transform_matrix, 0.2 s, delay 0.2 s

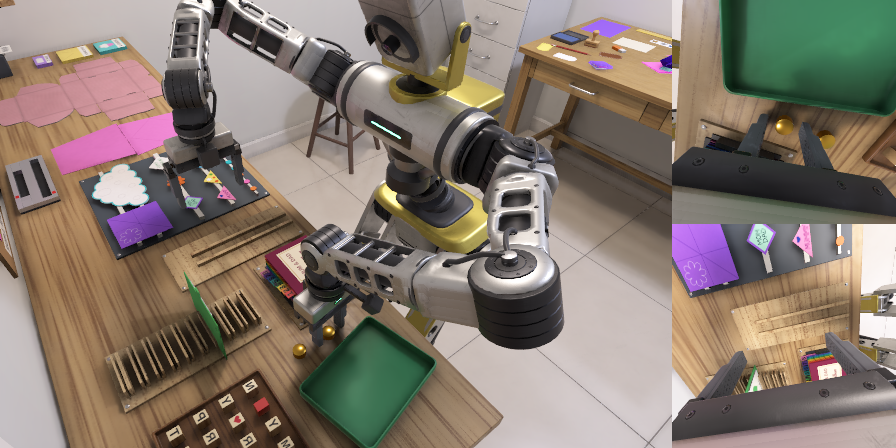R 377 -203 159, 0 0 -100, -100 7 0, 110. L 342 113 10, 0 0 -100, 100 10 0, 44. Base. Camera 625 476 697, -47 -56 -68, -77 64 0
right matrix: -0.068 -0.998 -0.004 0.377 -0.998 0.068 0.003 -0.203 -0.003 0.004 -1.000 0.159; gripper: 0.110
left matrix: -0.097 0.995 0.001 0.342 0.995 0.097 0.004 0.113 0.004 0.002 -1.000 0.010; gripper: 0.044
base: 0.000 0.000 0.000

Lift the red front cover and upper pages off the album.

left matrix: -0.094 0.996 0.002 0.343 0.996 0.094 0.003 0.113 0.003 0.003 -1.000 0.067
